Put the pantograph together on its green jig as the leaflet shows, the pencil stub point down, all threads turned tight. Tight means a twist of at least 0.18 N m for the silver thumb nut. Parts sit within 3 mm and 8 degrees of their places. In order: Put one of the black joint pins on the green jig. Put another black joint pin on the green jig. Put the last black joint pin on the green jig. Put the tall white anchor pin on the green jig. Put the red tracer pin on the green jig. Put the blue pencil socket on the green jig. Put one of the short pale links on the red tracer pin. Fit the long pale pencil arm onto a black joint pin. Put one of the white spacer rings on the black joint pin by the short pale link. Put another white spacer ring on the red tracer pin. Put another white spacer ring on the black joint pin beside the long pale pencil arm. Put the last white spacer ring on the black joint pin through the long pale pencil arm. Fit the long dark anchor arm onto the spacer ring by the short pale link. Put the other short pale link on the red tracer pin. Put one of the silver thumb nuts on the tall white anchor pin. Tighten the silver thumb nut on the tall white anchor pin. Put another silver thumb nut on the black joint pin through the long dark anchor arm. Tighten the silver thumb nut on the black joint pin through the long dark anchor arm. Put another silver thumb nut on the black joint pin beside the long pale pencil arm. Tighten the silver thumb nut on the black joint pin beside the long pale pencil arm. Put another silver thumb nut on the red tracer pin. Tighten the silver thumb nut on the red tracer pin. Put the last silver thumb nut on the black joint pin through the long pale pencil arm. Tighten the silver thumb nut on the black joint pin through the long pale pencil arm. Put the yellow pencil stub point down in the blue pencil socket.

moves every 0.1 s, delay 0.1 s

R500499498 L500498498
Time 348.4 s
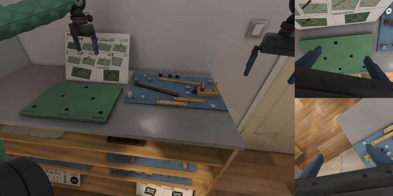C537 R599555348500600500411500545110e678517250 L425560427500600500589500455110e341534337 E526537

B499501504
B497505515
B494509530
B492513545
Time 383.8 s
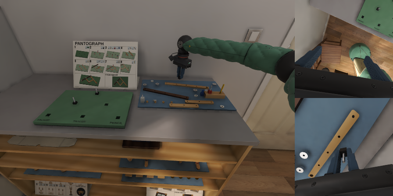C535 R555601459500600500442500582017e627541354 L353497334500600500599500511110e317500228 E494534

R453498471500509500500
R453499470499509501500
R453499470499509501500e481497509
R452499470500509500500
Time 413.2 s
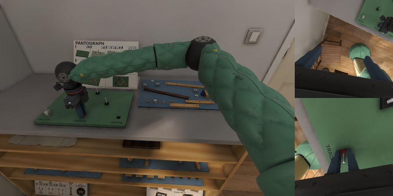C535 R426610373500600500506500600017e551535370 L354497335500600500599500511110e318499228 E494534

hold
hold
hold
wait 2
R501494499
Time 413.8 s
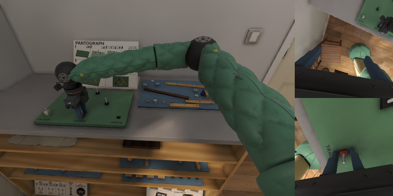C535 R426610373500600500506500600031e551535370 L354497335500600500599500511110e319499228 E494534

R501487499
R501476499
R502468499
R506462501
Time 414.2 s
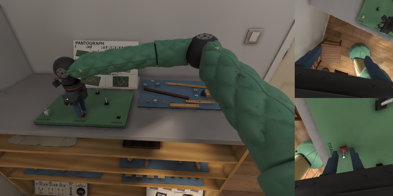C535 R426604373500600500506500600031e551533369 L354497335500600500599500511110e319499228 E494534

R512463503
R524470507e518489499
R536480511e529493500
R547490514e539498500
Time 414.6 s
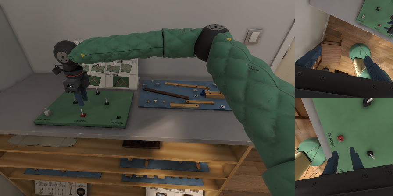C535 R433591376500600500506500600031e557526369 L355497335500600500599500511110e319500228 E494534

R554495516499501500500e545502499
R557498517
R558498517
R557499516
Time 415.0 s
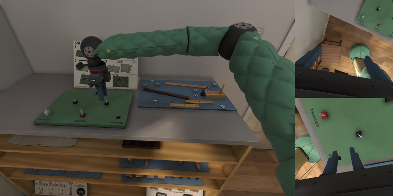C535 R457589383500600500506500600031e583525367 L354497335500600500599500511110e318500228 E494534

R557499516
R558498517e546505490
R559498518e546504488
R557498517500501500500e543505487
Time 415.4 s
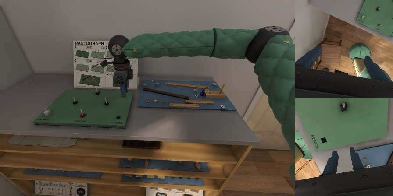C535 R477589389500600500506500600031e599527363 L354497335500600500599500511110e318500228 E494534

R558500517
R559499518
R558499517
R558498517e537506482
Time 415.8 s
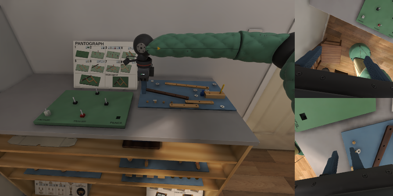C535 R501590397500600500507500600031e618529356 L354497335500600500599500511110e318500228 E494534

R556499516e534505482
R556498517e533505481
R557499517500501500500
R559499517
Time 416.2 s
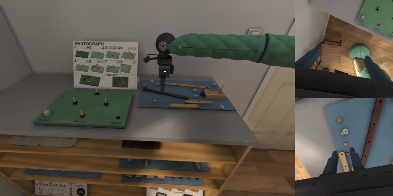C535 R527589405499600500508500600031e639531345 L353497335500600500599500511110e317500228 E494534

R557499517
R559499518
R558499517e523504481
R557498516
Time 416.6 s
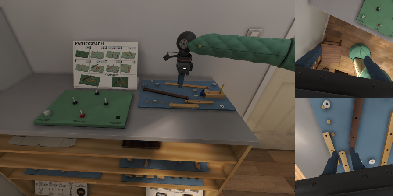C535 R550590412499600499508501600031e651535335 L353497335500600500599500511110e317500228 E494534

R558498517501501499500
R556500517
R552503516
R543510513
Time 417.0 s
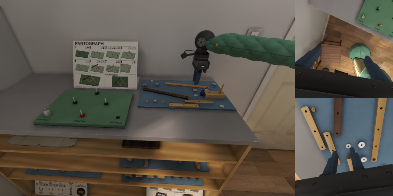C535 R573590420500600500509500600031e660537327 L353497335500600500599500511110e317500228 E494534

R532516508e506507495
R518521504
R508521502
R503519500
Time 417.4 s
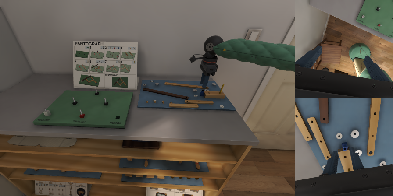C535 R582599422500600500509500600031e663541324 L353497335500600500599500511110e317500228 E494534

R501512499
hold
R500501499
hold
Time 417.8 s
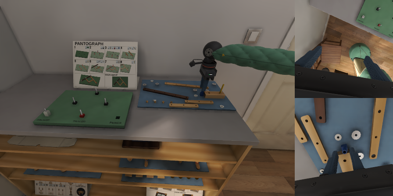C535 R582602422500600500509500600031e663542324 L353497335500600500599500511110e317500228 E494534

hold
R501502499
R501507499
R501514499
R500519499
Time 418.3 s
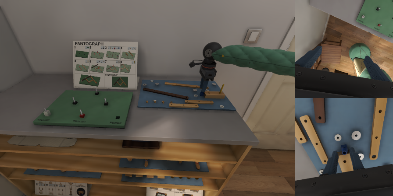C535 R582604422500600500509500600031e663543324 L353497335500600500599500511110e317500228 E494534

R500516499
R500510499
R501504499
R501501499
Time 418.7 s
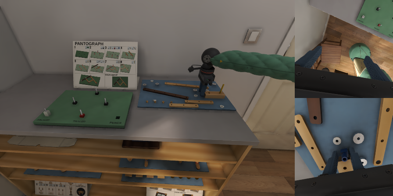C535 R582610422500600500509500600031e663545325 L353497335500600500599500511110e317500228 E494534

hold
hold
R500499499500500500469
hold
hold
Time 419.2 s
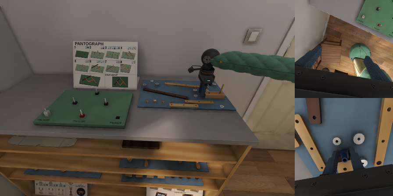C535 R582611422500600500509500600031e663545325 L353497335500600500599500511110e317500228 E494534

hold
hold
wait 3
R501494499
R500488499e496495504
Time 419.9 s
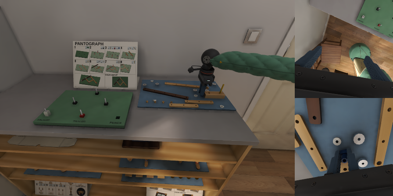C535 R582611422500600500509500600017e663545325 L353497335500600500599500511110e317500228 E494534

R495482497e495493505
R489479494e493493507
R478480489e491494509
R468483484e488494512
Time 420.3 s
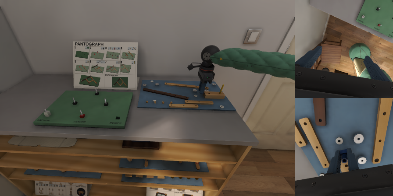C535 R579604421500600500509500600017e662542326 L353498335500600500599500511110e317501228 E494534

R458491480e484494516
R451496477e481495519
R447499475499499501500e479497521
R448498475e478497521
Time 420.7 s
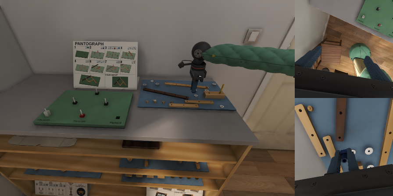C535 R563601414501600500509500600017e658540330 L353497335500600500599500511110e317500228 E494534

R448499475e473497524
R449499476500500500500e472497524
R447499475e470498525
R448499475e468498525
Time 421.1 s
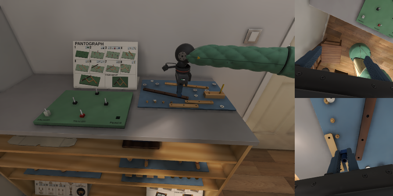C535 R541601404500600500508500600017e649538338 L353497335500600500599500511110e317500228 E494534

R448499475e466497525
R448498475500499501500e465496524
R449498476
R449498475
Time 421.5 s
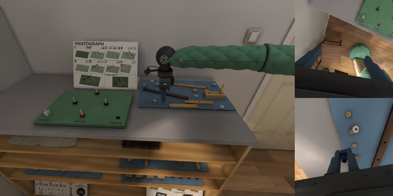C535 R517601393500600500507500600017e633535349 L353497335500600500599500511110e317500228 E494534

R448499475
R449499476e456496522
R448499475500499500500
R449498476
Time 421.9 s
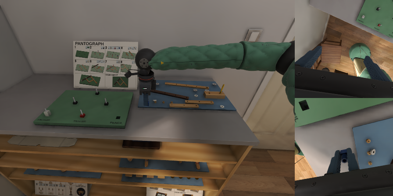C535 R497601384500600500507500600017e620534356 L354497335500600500599500511110e317500228 E494534

R450499476
R453500477
R461502480e457502513
R470504485e468500509
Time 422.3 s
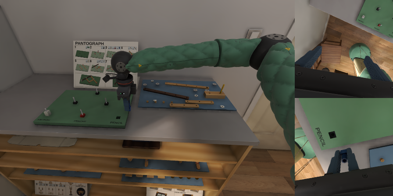C535 R476601375500600500506500600017e601532364 L354497335500600500599500511110e318500228 E494534

R482505491e478503506
R491504495
R498502498
hold
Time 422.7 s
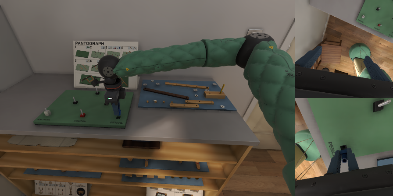C535 R467603371500600500506500600017e592532366 L354497335500600500599500511110e318500228 E494534

hold
hold
R501500499501500499500
R500502500503500497500
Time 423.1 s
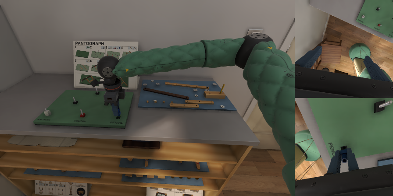C535 R467604371500600500506500600017e592532366 L354497335500600500599500511110e318500228 E494534

R499503501504500496500
R500503500505500495500
R501503499505500495500
R500503498505500495500
